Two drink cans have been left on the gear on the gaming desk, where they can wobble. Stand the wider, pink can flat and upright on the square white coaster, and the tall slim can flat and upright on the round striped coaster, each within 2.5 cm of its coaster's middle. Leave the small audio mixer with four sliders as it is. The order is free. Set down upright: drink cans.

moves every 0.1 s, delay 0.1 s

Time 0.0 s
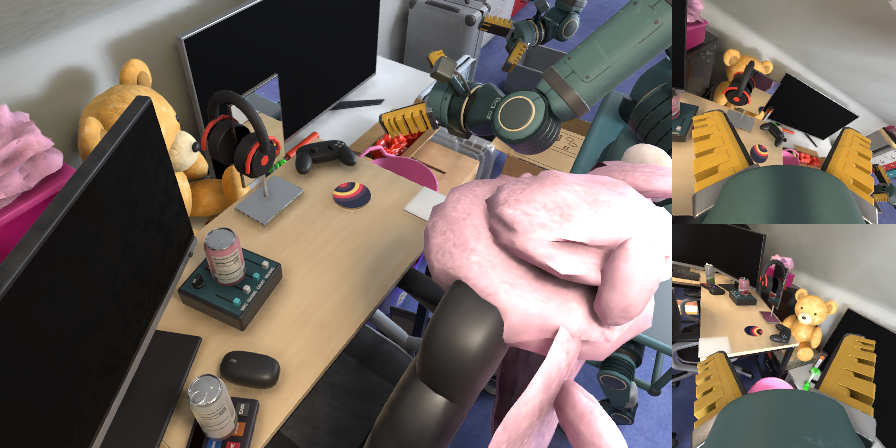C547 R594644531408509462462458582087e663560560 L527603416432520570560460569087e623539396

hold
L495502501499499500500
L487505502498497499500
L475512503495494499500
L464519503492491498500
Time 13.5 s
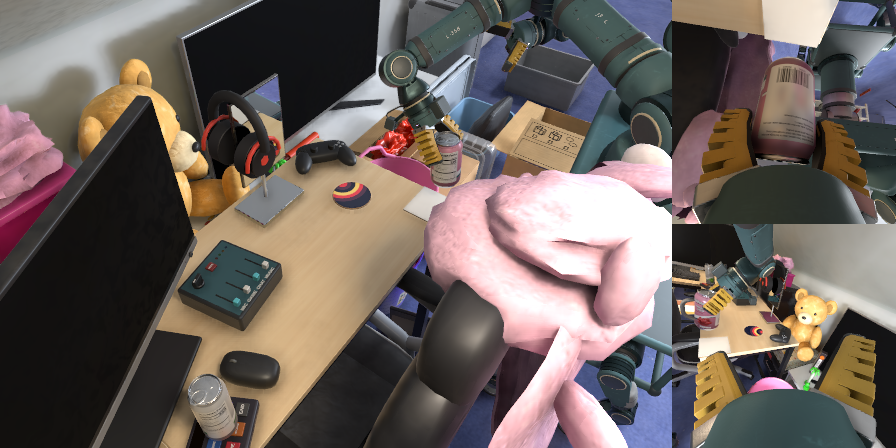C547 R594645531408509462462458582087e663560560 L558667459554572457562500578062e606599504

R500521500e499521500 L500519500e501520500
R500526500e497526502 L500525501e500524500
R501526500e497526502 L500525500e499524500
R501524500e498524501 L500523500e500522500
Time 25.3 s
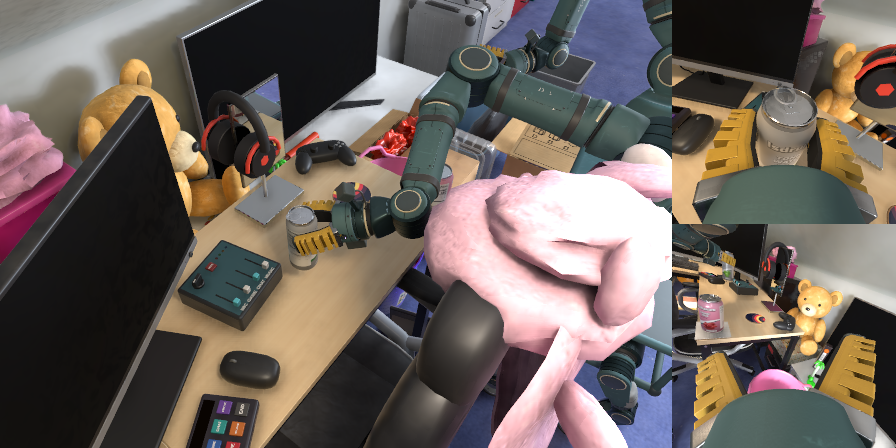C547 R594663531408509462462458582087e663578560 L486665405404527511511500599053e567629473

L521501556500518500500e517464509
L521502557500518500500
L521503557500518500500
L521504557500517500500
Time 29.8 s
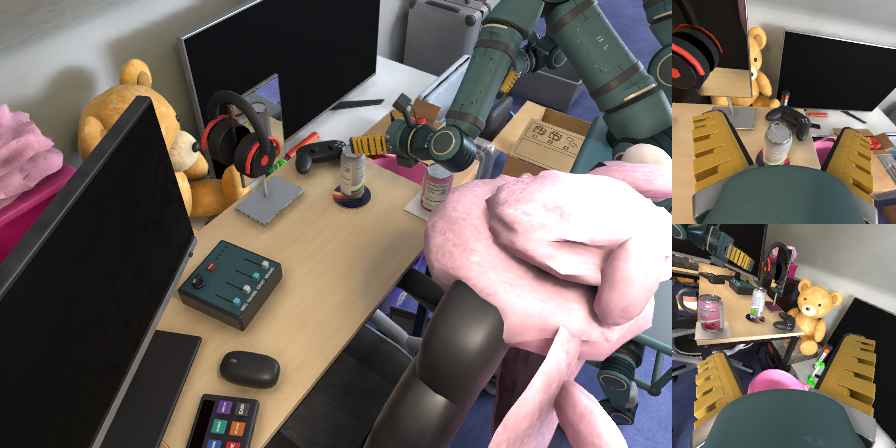C547 R594663531408509462462458582087e663578560 L519655461431528567570500572087e594588479

hold
L500500500
hold
hold
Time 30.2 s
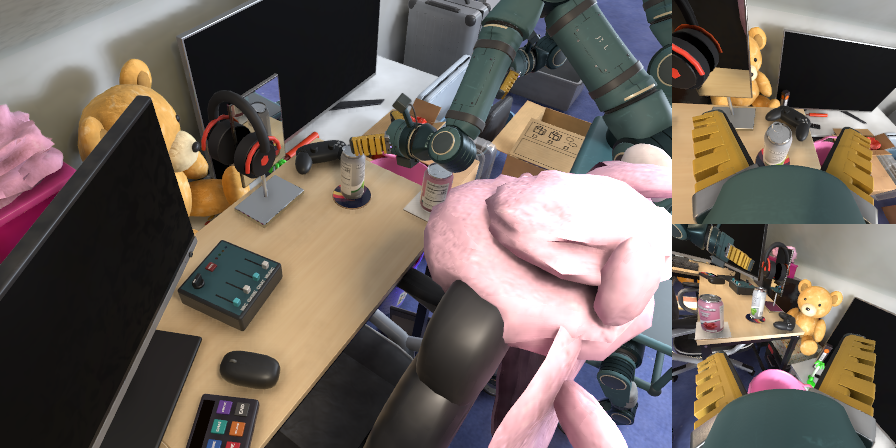C547 R594663531408509462462458582087e663578560 L519655461431528567570500572087e594588479

hold
hold
hold
hold
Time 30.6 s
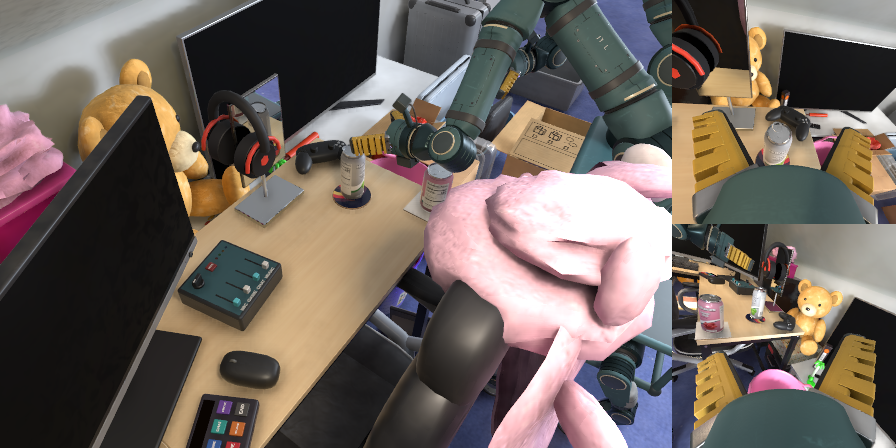C547 R594663531408509462462458582087e663578560 L519655461431528567570500572087e594588479

done
